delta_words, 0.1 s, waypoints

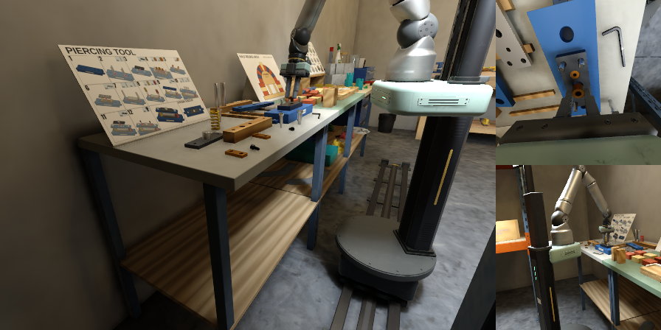R 172 114 1021, -16 97 -20, 79 0 -62, 21. Base. Camera 1020, -1 38 93, 100 3 0

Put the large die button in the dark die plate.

R left 1 down 12 near 1 tipaway 0 close 6 B500499500
